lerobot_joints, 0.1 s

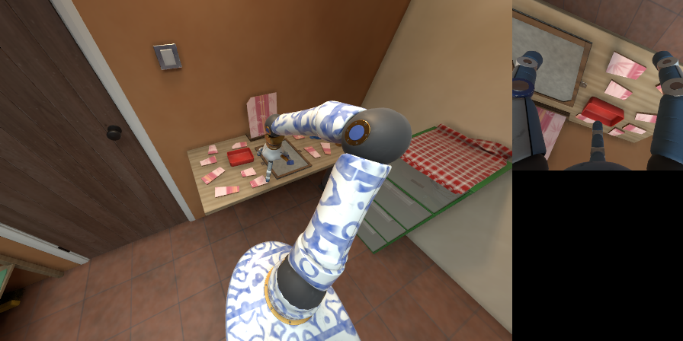R joints 60 28 59 110 -39 47 -68, 518 -120 936, 22 -10 -97, 7 99 -9, 142, tips 0 -82 147, 71 41 147, -71 41 147. Torso joints 475. Base. Camera 15 125 1498, 64 -22 -74, -32 -95 0
{"j1.pos": 60.1, "j2.pos": 27.9, "j3.pos": 58.9, "j4.pos": 110.0, "j5.pos": -39.3, "j6.pos": 47.2, "j7.pos": -68.2, "grip.pos": 100, "thumb_x.pos": 0.0, "thumb_y.pos": -81.9, "thumb_z.pos": 146.7, "index_x.pos": 70.8, "index_y.pos": 40.9, "index_z.pos": 146.7, "middle_x.pos": -70.8, "middle_y.pos": 40.8, "middle_z.pos": 146.7, "t1.pos": 474.6, "forward.pos": 0.0, "left.pos": 0.0, "turn_left.pos": 0.0}

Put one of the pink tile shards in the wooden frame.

{"j1.pos": 56.5, "j2.pos": 34.0, "j3.pos": 64.1, "j4.pos": 107.4, "j5.pos": -53.0, "j6.pos": 44.5, "j7.pos": -73.9, "grip.pos": 100, "thumb_x.pos": 0.0, "thumb_y.pos": -81.8, "thumb_z.pos": 146.7, "index_x.pos": 70.7, "index_y.pos": 40.8, "index_z.pos": 146.8, "middle_x.pos": -70.7, "middle_y.pos": 40.8, "middle_z.pos": 146.8, "t1.pos": 474.5, "forward.pos": 0.0, "left.pos": 0.0, "turn_left.pos": 0.0}
